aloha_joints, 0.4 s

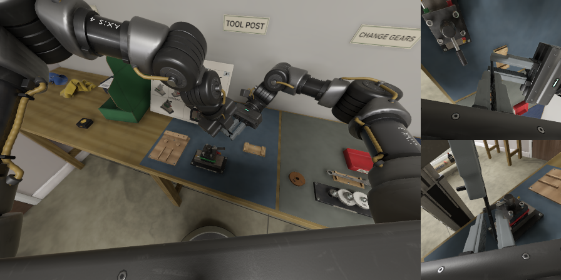R joints 85 32 -89 83 -69 59 27, 466 -108 156, -59 69 -42, 79 61 -10, 16. L joints 116 3 -101 112 -53 1 62, 447 -89 199, 19 -39 -90, 59 -69 42, 4. Torso joints 731. Base. Head -4 51. Camera 126 -6 559, 62 -5 -78, -8 -100 0
[2.023, 0.053, -1.764, 1.954, -0.930, 0.023, 1.083, 0.04, 1.491, 0.561, -1.557, 1.452, -1.200, 1.038, 0.477, 0.15, 0.731, 0.000, 0.000, 0.000, -0.076, 0.897]

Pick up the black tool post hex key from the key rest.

[2.023, 0.054, -1.764, 1.955, -0.930, 0.023, 1.084, 0.00, 1.567, 0.552, -1.653, 1.375, -1.225, 1.127, 0.401, 0.15, 0.731, 0.000, 0.000, 0.000, -0.077, 0.897]
